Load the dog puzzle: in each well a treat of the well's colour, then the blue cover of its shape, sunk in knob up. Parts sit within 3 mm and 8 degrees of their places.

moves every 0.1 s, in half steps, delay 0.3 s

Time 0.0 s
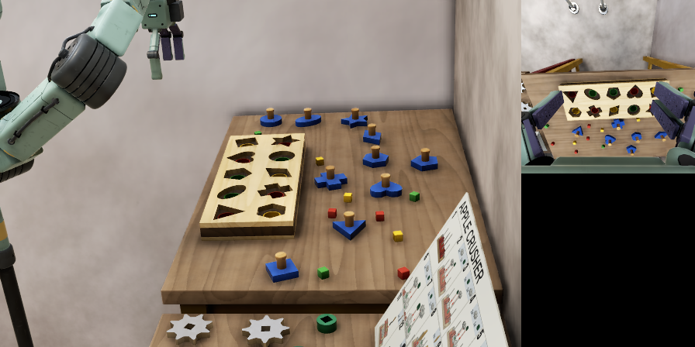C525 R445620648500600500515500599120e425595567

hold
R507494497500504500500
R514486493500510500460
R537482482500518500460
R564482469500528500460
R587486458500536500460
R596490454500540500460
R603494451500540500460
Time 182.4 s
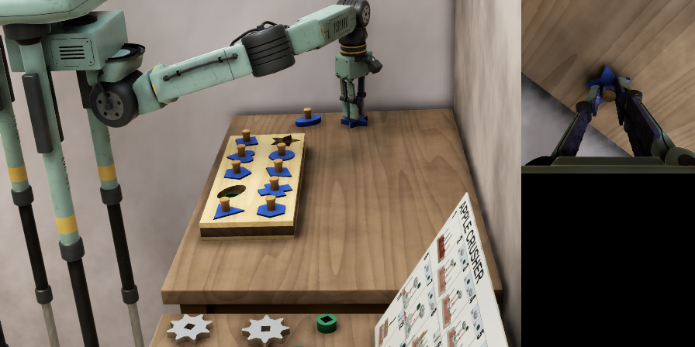C525 R548682736500600500424500435021e497618662

hold
R500498500
R500488500
R498474498500498500500
R494452492500496500500
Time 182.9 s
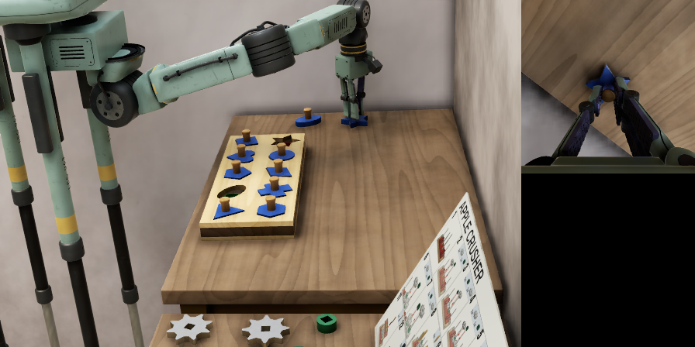C525 R548682736500600500424500435017e497618662

R483436484500494500500
R465434465500490500500
R446446447500484500500e474488435
R433464434500476500500e472510416
R426480428500470502500e467514411
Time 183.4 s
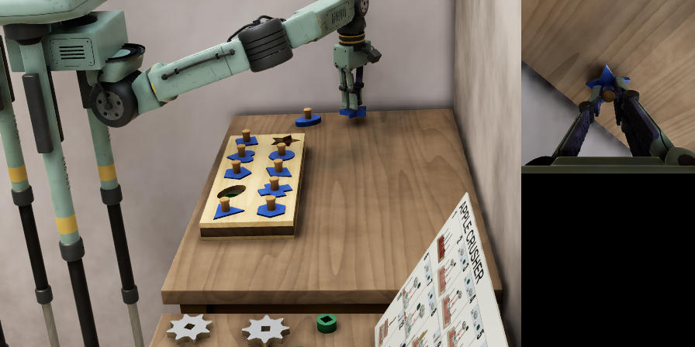C525 R547673735500600501425500433017e495614660

R425492424498466502500e458508413
R423498423500464502500
R423502423500462502500
R422502425499462504500
R420504425500464502500
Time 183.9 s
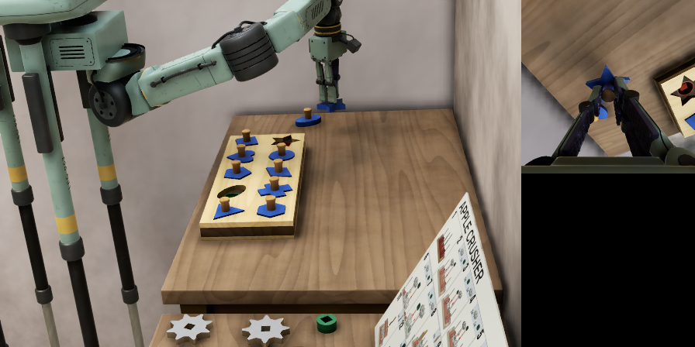C525 R531664719501600500441501419017e487613640

R424506428500468502500e430506427
R429514431500472502500
R439520441500478502500
R459524462500486502500
R482522482500492502500
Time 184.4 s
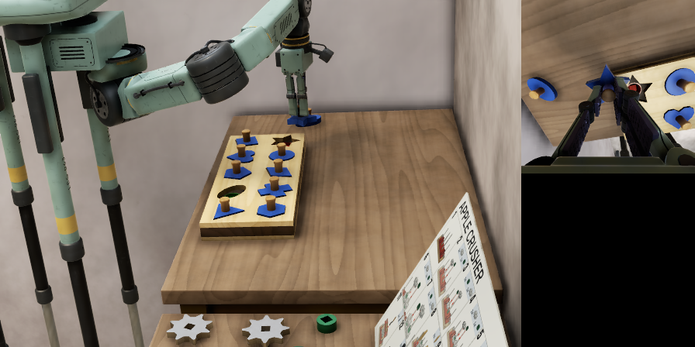C525 R511665700501600501469501405017e471616619

R495514495
R498506498500498502500
hold
R500500500
hold
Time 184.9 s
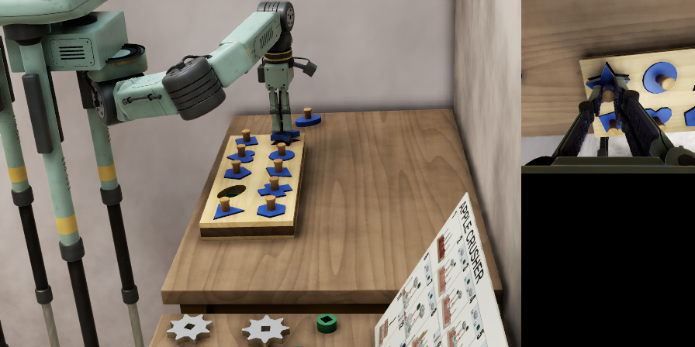C525 R502670691500600501480500402017e462620611

hold
hold
R502502500
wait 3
R500504500
R502508498500502500500
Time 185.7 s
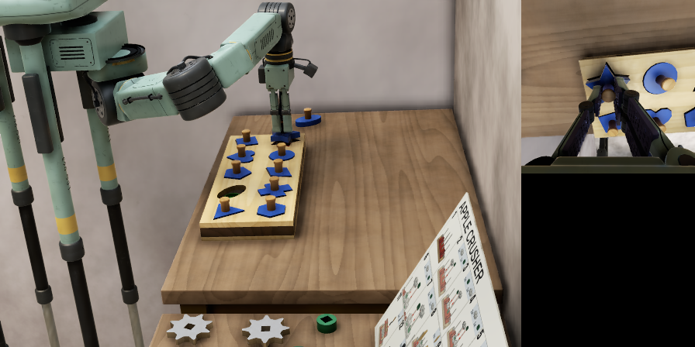C525 R502670691499600500481500402017e462620611

R502512498
R500512500
R500512502
R500514500
R500512500
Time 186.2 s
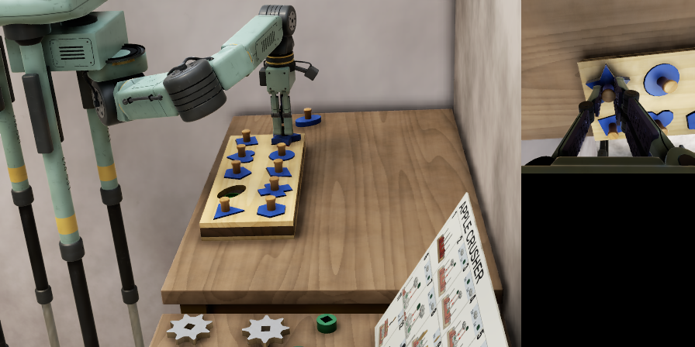C525 R503672691499600500480500402017e462621611

R500510500500502498512
hold
R500502500498500500500
hold
hold
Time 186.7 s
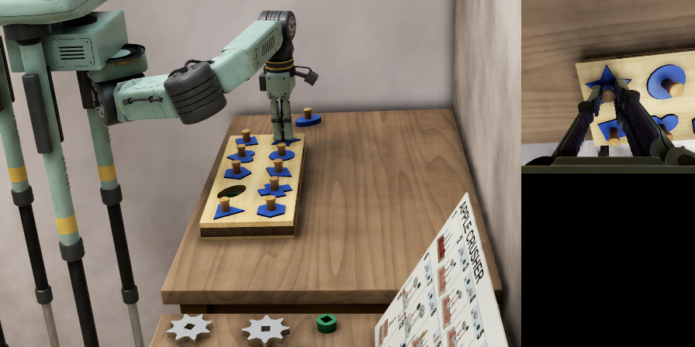C525 R502675691500600501479501402021e462622610

hold
R500486500
R500472502
R502458509
R507452522502500500506
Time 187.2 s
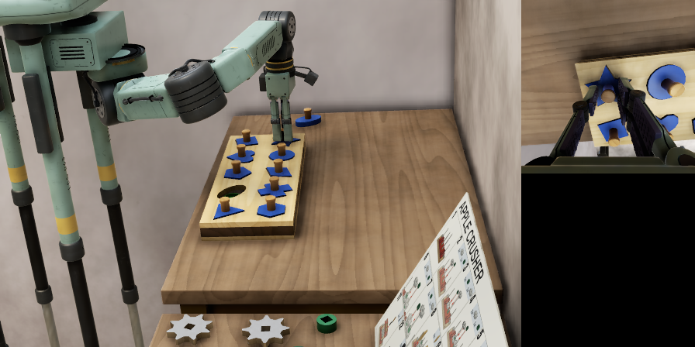C525 R502675691500600500479500402029e463622611

R517458551500498500500
R524474577500496500500
R529488599500494500500
R532496605500494500500e575486584
R533500608500492500500e574494590
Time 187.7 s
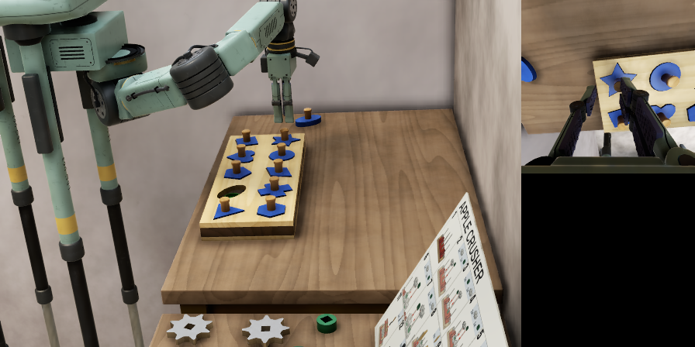C525 R505664698500600500480500402035e466616615

R534504606500492500500
R532510604502492498500
R532518604502492498500
R527534588502494498500
R523546571500496498500
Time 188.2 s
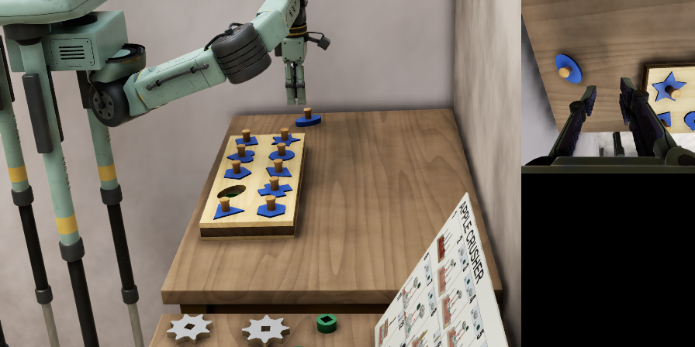C525 R513664725499600499486499401035e484612637

R513546542500496498500
R506536518
R502518502
hold
hold
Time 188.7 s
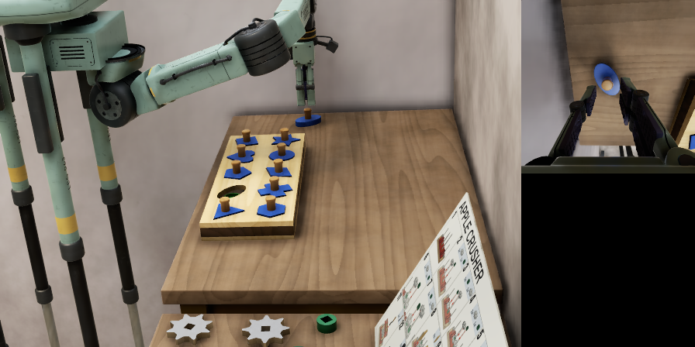C525 R518673743500600499491499400035e494615656

R500512500
R500524500
R500532500
R500532500500500500489
R500524500
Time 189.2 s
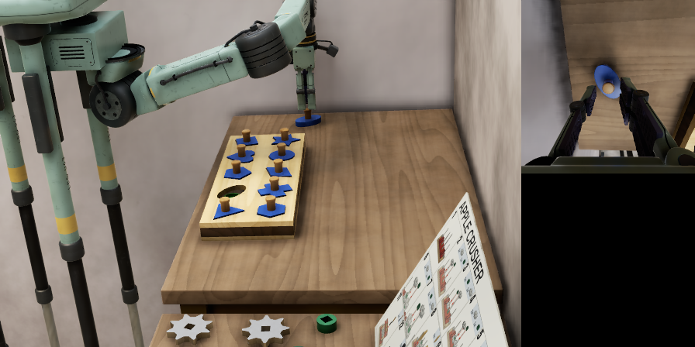C525 R518676743500600500491500400035e495616656

R500512500
hold
hold
R500500500500500500476
hold
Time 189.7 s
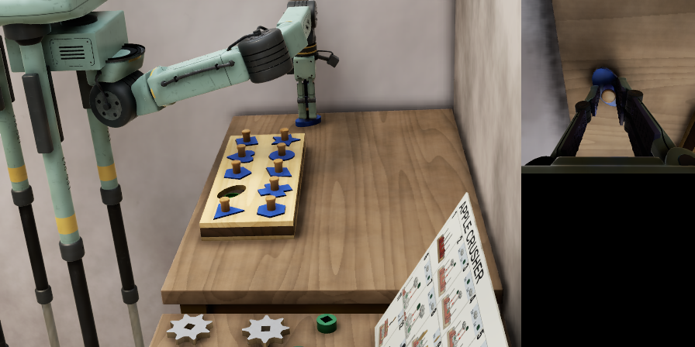C525 R518682743500600500491500400024e496619656

hold
hold
hold
hold
R500492500
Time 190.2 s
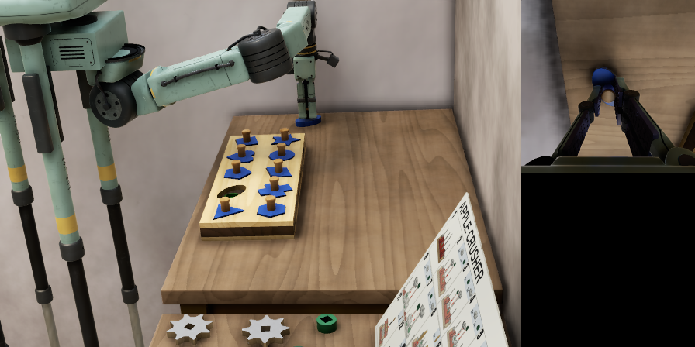C525 R518682743500600500491500400017e496619656

R500480500
R499456496
R497430487
R489418467500498500500e479470473
R478420442500496500500
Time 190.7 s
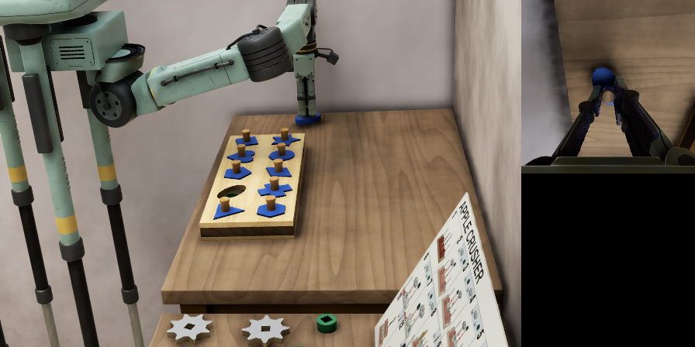C525 R518679743500600500491500400017e495618656

R469438419500494502500
R464460404500494502500
R460480397500492502500
R458494394498490502500
R459500390498490502500
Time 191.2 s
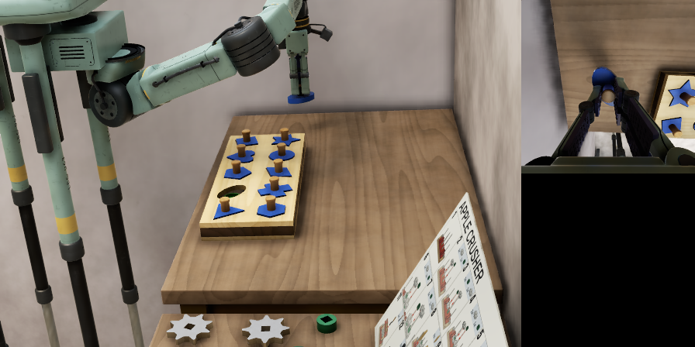C525 R513661730500600501494501400017e489611646

R458502392500488502500e432530409
R458502392500486502500e429538414
R459502390500484502500e418534418
R459500390498484502500e398508424
R458500392498482502500e390502432
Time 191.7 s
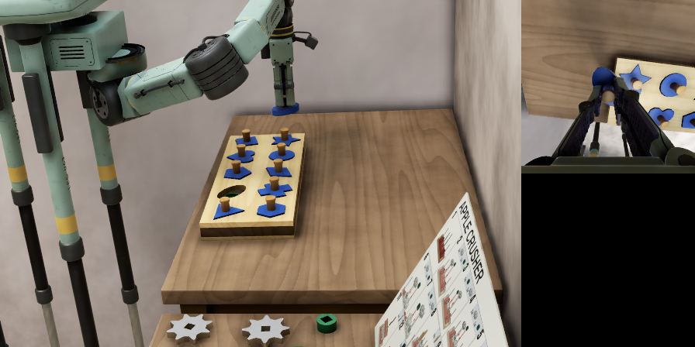C525 R503659703500600501503501400017e473614622

R458500392498482502500e380494442
R458502392500482502500e376506448
R458502392500484502500e370500459
R458500392500486500500e367496472
R460500393498488500500e371498481
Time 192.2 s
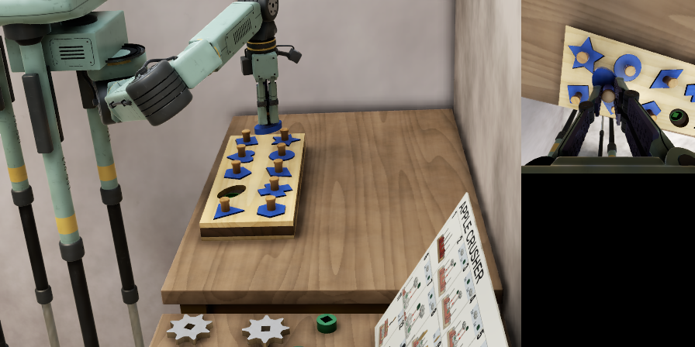C525 R493659675500600500518500402017e447618603

R458500394498490500500e377500493
R458506392500490502500e379498502
R460510395500492502500e384490513
R463522401498492502500e403506511
R468536415498494500500e423524507
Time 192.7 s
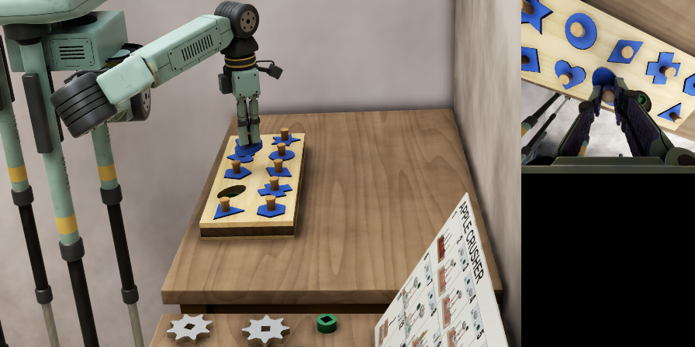C525 R482659648500600500529500404017e413619596

R479544440e443512510
R489542469e465496511
R496528491498498500500e484492507
Re498498502
hold
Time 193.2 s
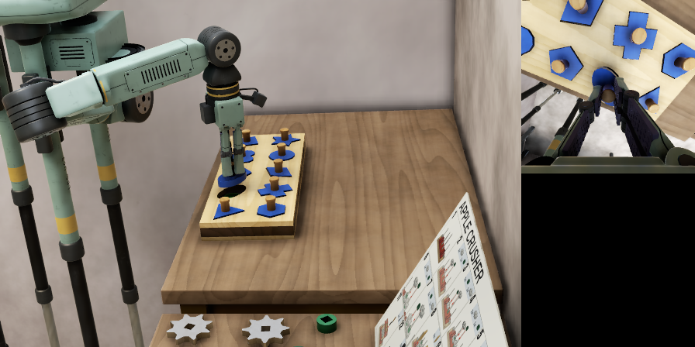C525 R474667627500600501534501406017e390621599

R500500500
hold
R500502500
R500506502500498500500
R498510502
R498512500500498500500
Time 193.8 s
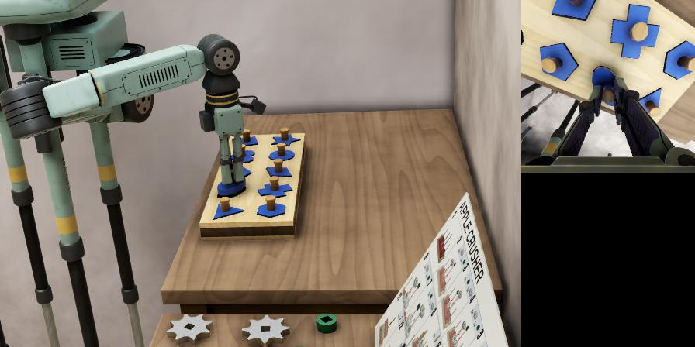C525 R474670626500600500535500406017e388620599

R500512500
R500514500
R500514500
R500510500
R500506500500500500512
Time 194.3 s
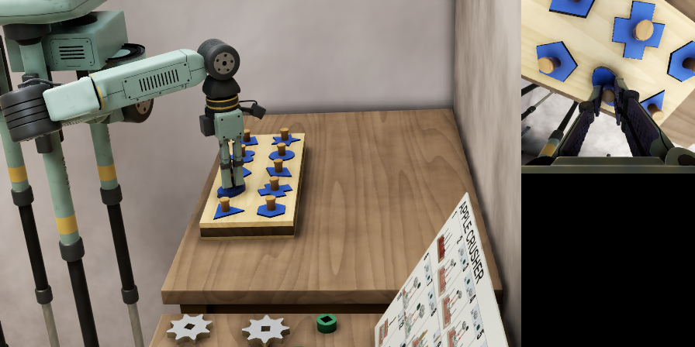C525 R473673627500600500536500407017e388622599

hold
hold
hold
hold
hold
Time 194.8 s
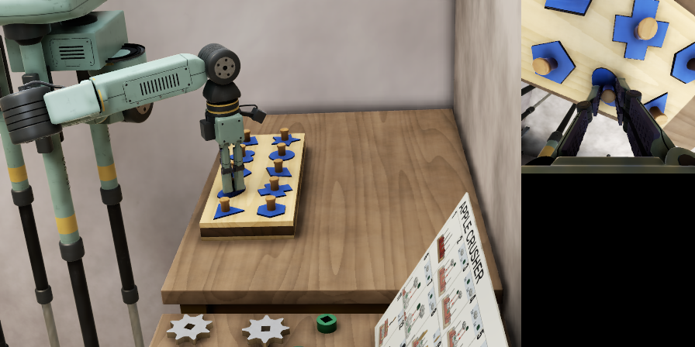C525 R473674627500600500536500407025e388623599

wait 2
R500488500
R500472500
R500448500
R500428502500500500540
R497408505500500500540
R490402510500500500540
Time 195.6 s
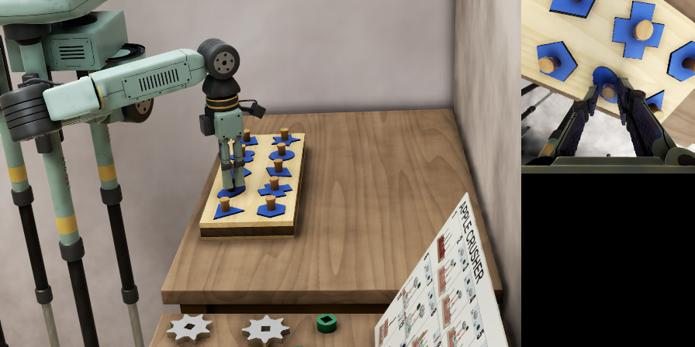C525 R473671627500600500536500407029e388622599

R480408518500500502540
R469426528502500502540
R458458540
R451482546
R456498539
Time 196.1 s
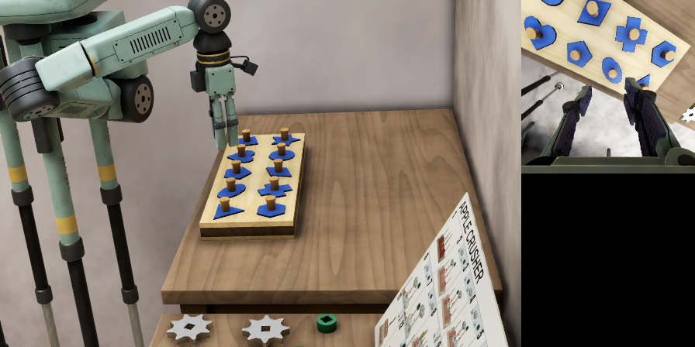C525 R471648629500600500536500407053e388612602

R470500526
R485502513
hold
R500500502500500500500
hold
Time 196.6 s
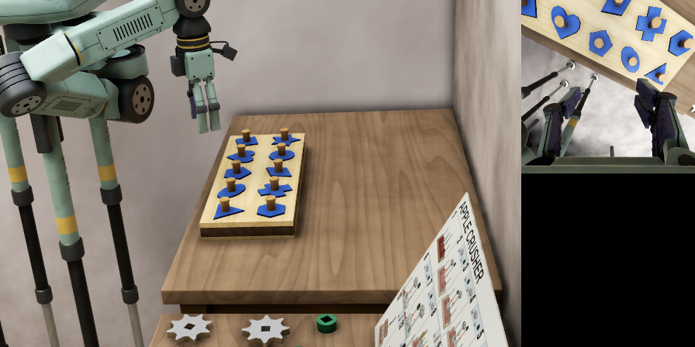C525 R461644638500600500536500407080e381610606

R500500500
hold
hold
hold
hold
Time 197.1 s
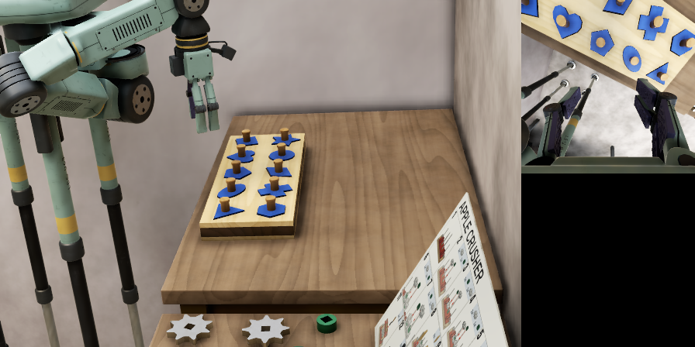C525 R461644638500600500536500407080e381610606

hold
hold
hold
hold
hold
